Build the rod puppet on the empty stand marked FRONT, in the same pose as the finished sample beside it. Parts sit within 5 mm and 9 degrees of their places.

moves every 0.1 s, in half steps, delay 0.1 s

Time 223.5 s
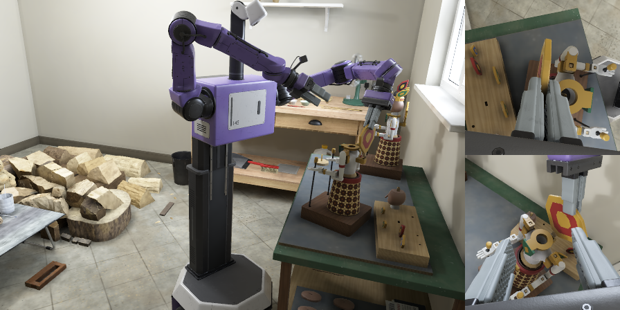C519 R588563584586550500524458412061e464503572 L625583569467587463426500567006e628547671

R548524467549574489500e580532443
R554540468554578482500e598536453
R558554471555578477500
R560574481555576474500
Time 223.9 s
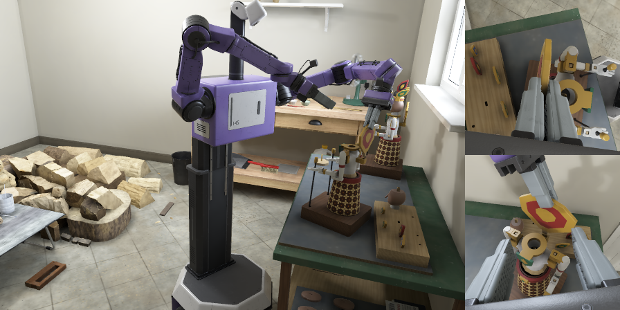C519 R596567578584550478484484403061e476508565 L625583569467587463425500567006e627547671

R557592491554572472500
R548600499546562473500
R537594503537548478500
R523568503524530486500
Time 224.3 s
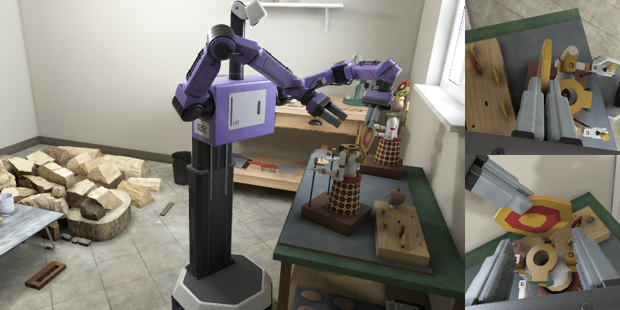C519 R605579576578548460448516416061e497515567 L625583569467587463426500567006e627547671

R509538503
R500514502504506497500
R498502500
hold
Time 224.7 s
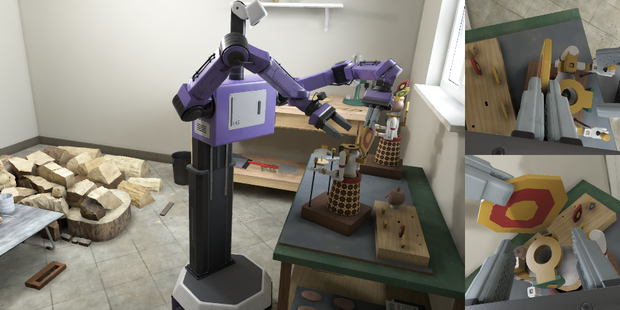C519 R609590576574548453436531430061e505519568 L626584569467587463426500567006e628547671

hold
hold
L498506498500502502500
L498514498
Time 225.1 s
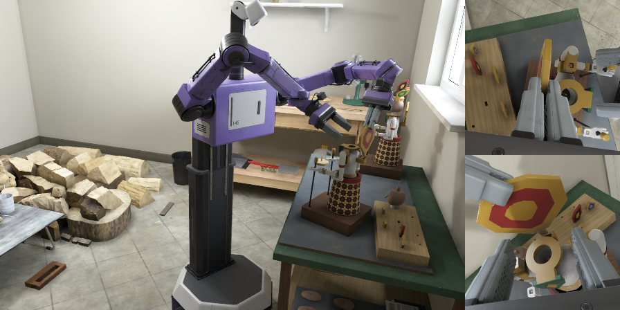C519 R609591576574548452435531430061e505520569 L625584569467587463426500567006e628547671

L498518500
L500518500
L500512500
hold
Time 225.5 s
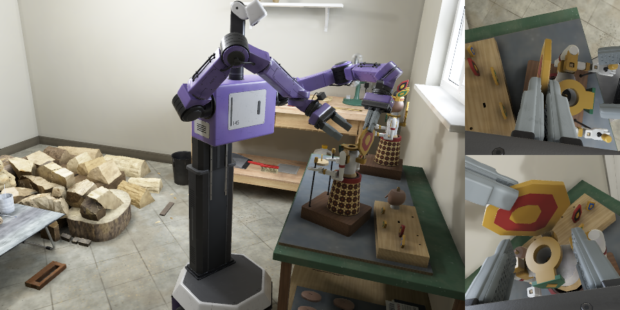C519 R609590576574548453435531430061e505519569 L625586568466587463426499567006e628548671

hold
hold
L500504500
L500510500
L500514500
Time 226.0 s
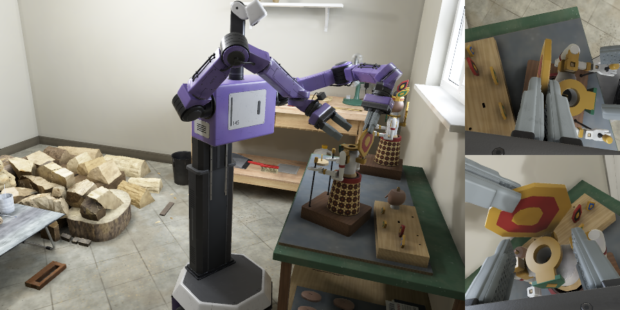C519 R609590576574548453435531430061e505519569 L625587568466586463426499567006e628548671

L500512500
L500508500
L500504500500500500510
L500502500500500500508
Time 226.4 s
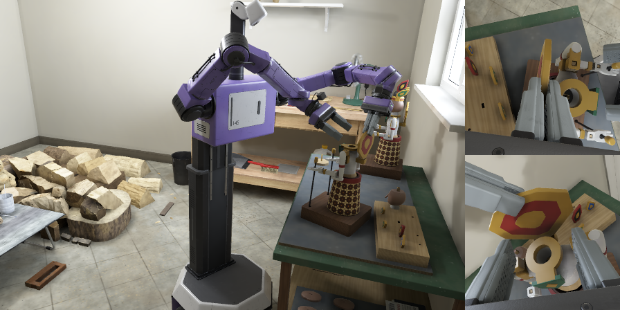C519 R609590576574548453435531430061e505519569 L625589569466586463426499567006e628549671

L500500500
hold
hold
hold
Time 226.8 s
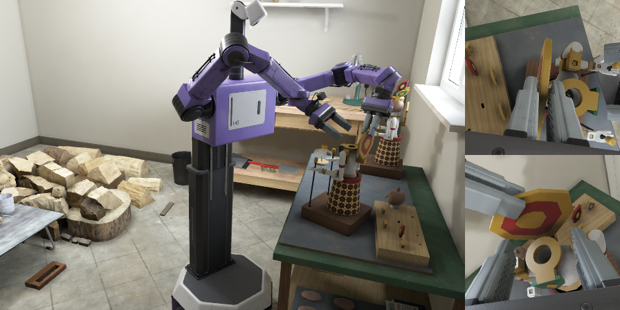C519 R609590576574548453435531430061e505519569 L625589569466586463426499567014e628549671

hold
hold
hold
hold
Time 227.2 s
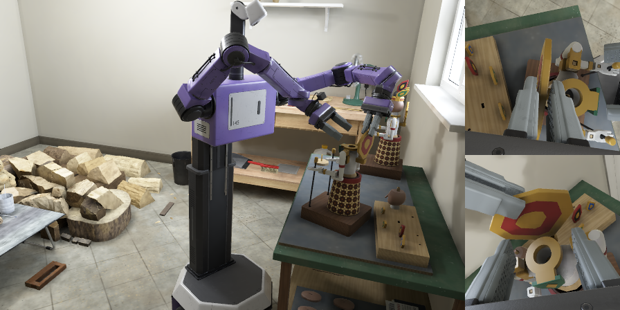C519 R609590576574548453435531430061e505519569 L625589569466586463426499567014e628549671

hold
R475494484508500497500 L507480507
R447486468519502493500e438486449 L515460516e499496508
R411478445543504487500e390490401 L526442526500502498500
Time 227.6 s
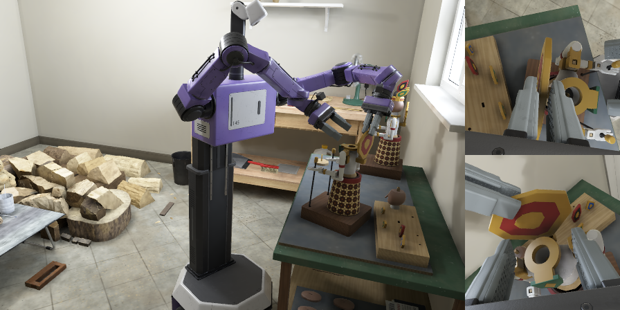C519 R607590575574548454436533431061e505519568 L626588569466586463426499567014e628549671

R387474432562508483500e349512371 L533438531501506496540
R378474429580510482500e321542357 L552462535502514490540
R381476433590514482500e309572371 L570500536501524482540
R391478438597516487500e311588399 L590546535502542471515
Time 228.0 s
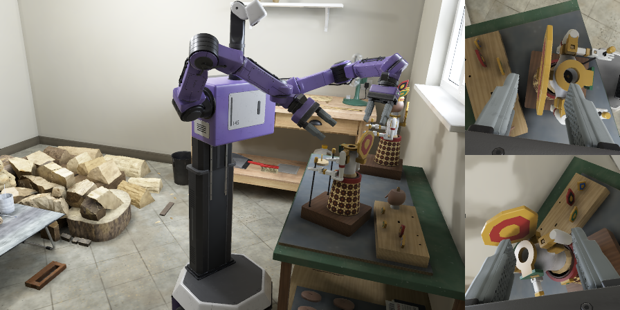C519 R588586564578555469438562452061e482520548 L633579575467588465430502571059e628547673

R398478443598518491500e322598430 L602582535504556461500
R403478448599520497500e340602455 L602604533508570456500
R403476450598522503500 L596612530509576454500
R401476448597522510500 L589614527512580458500
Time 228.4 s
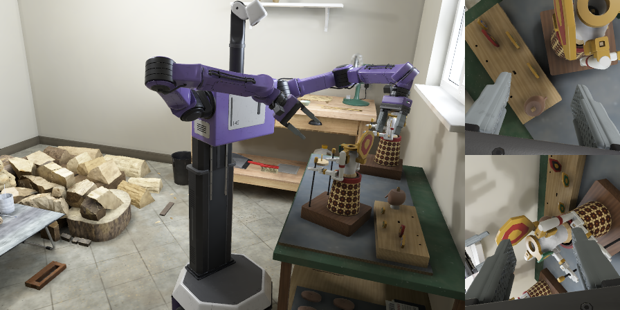C519 R572582555579561492439579495061e450536534 L648590580475594475454512588065e629551670

R399474446597522514500 L587618525514580459500
R392472443596522520500 L584626524517578465500e506548461
R386472440595520526500 L580632522518574469500e506556461
R379468435587518529500 L561630517517558477500e503556467
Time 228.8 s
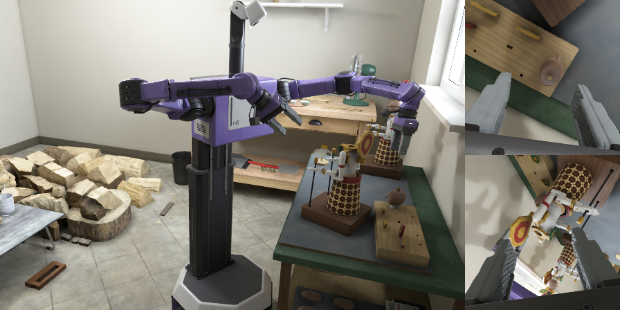C519 R552578544574564520437558551061e430552534 L665613585492599493508508599065e630558664

R376468432577516529500 L542618512512540484500e502550475
R390470440556512524500 L521594505506522489500
R412476451537508517500 L509568503
R447484472520502511500 L502540500
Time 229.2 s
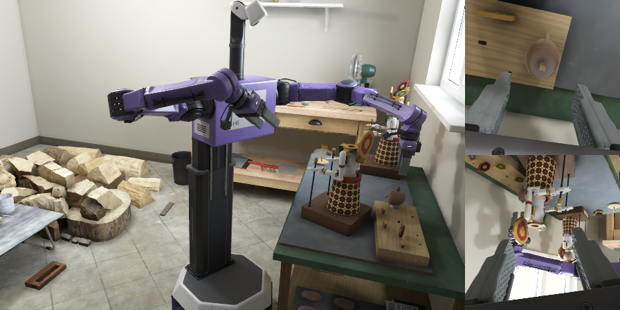C519 R534573534568562539437524574061e420561538 L672631587499600500530500595065e631567659

hold
R493498497 L500506500
hold
hold
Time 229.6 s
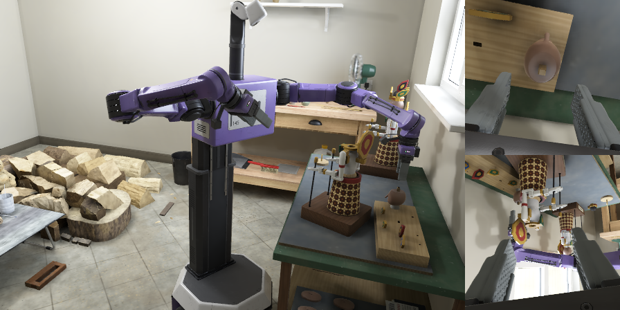C519 R528571531566561544436514576061e418562539 L672636587500600500532499595065e631568659

hold
hold
L500528500500500502465
L502554498
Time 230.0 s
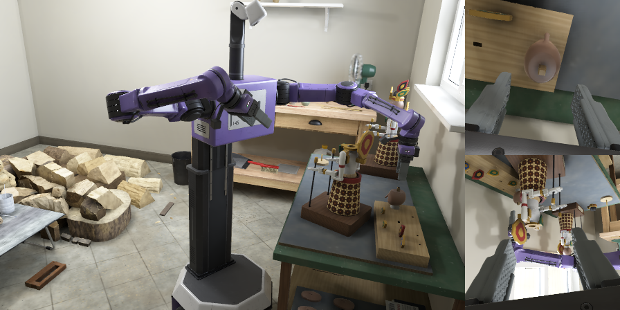C519 R527571531566562544436514576061e418562539 L672636587501600500532499595065e631568659

L502572500
L500566500
L500552500
L500538500
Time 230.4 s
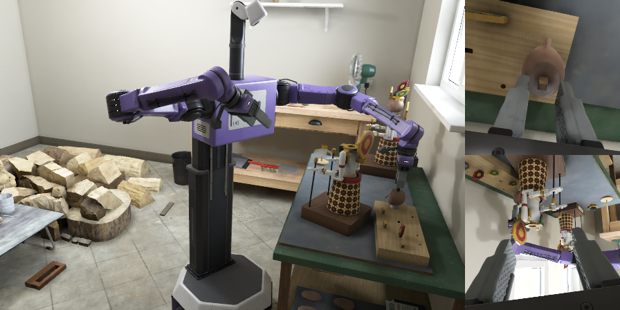C519 R528571530566562544436514576061e418562539 L672647587499600501532499595030e630572657

L500522500
hold
L500502500
hold
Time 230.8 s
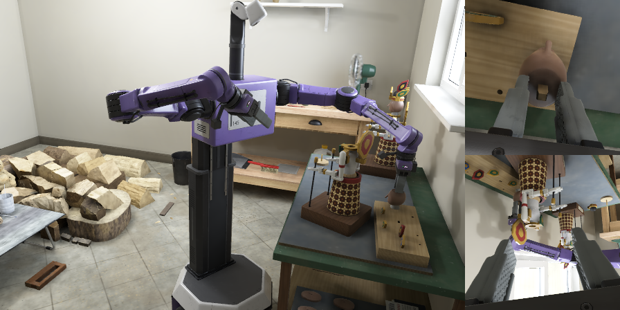C519 R528571530566562544436514576061e418562539 L672651587500600501532500595030e630574656

hold
L500500500500498500470
Le500506500
hold
hold
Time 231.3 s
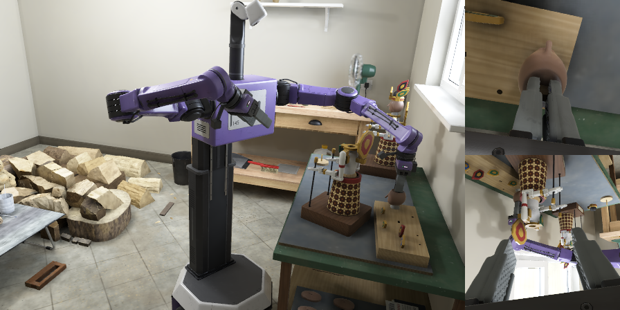C519 R528571530566562544436514576061e418562539 L672651587500600501531500595009e630574656

hold
hold
L500486500
L500470500
L500454500
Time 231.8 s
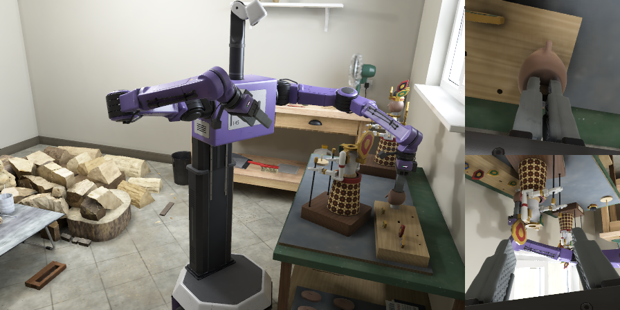C519 R528571530566562544436514576061e418562539 L672650587500600501531500595009e630575656

L498442500
L498426502
L497410505500502500500e503468518
L492388513500504500500e503460530
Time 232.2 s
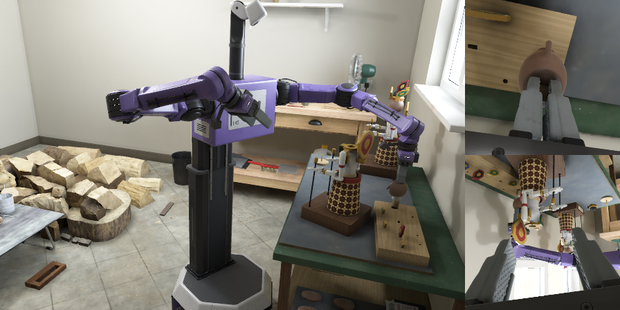C519 R528571530566562544436514576061e418562539 L672642587500600500531500595009e631570658

L485370522500506500500e502454540
L476356532500510500500e499446549
L465350538500514500500e496444553
L453350537500518500500e494446552
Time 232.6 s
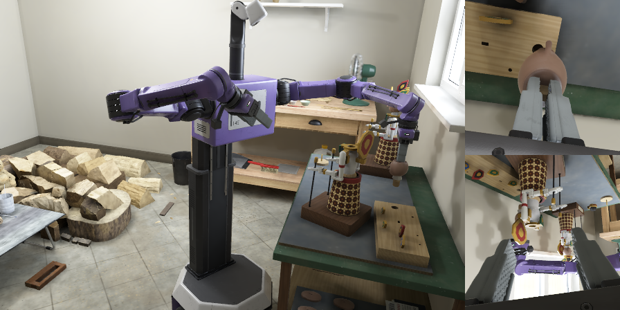C519 R528571530566562544436514576061e418562539 L670617591500600500535500594009e631563664

L443352535500520500500e489446548
L432356531500520500500e486448543
L421360526500522500500e485448533
L408368518500522500500e482446525
